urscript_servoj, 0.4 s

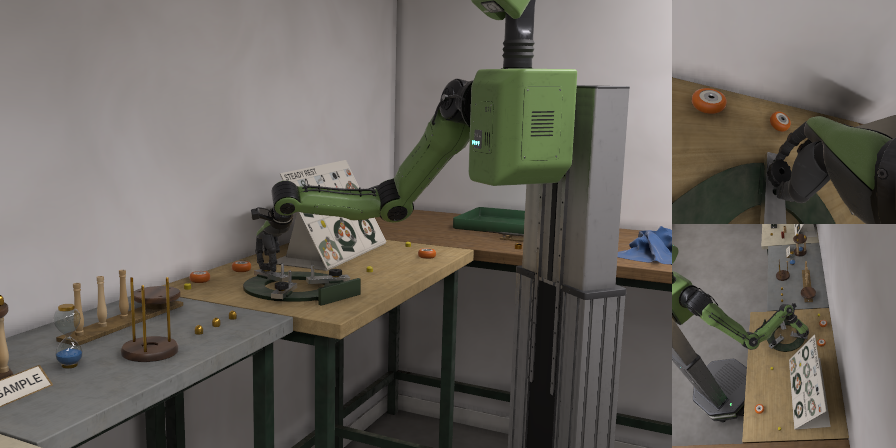R joints 13 37 85 -93 80, 460 -515 40, 0 0 -100, 5 -100 0, 14, tips 6 26 125, 24 64 125, 7 45 69, -10 42 62. Torso joints 812. Base. Camera 1032 1471 537, -35 -92 -18, -93 36 1
servoj([0.2184, 0.6535, 1.4759, -1.6220, 1.4027])
rq_move(219)
set_thumb([0.006, 0.026, 0.125])
set_index([0.024, 0.064, 0.125])
set_middle([0.007, 0.045, 0.069])
set_ring([-0.010, 0.042, 0.062])
set_torso([0.812])
set_base([0.000, 0.000, 0.0000])

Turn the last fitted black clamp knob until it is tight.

servoj([0.2210, 0.6515, 1.4739, -1.6237, 1.4013])
rq_move(250)
set_thumb([0.016, 0.024, 0.125])
set_index([0.015, 0.067, 0.125])
set_middle([0.007, 0.045, 0.068])
set_base([0.000, 0.000, 0.0002])
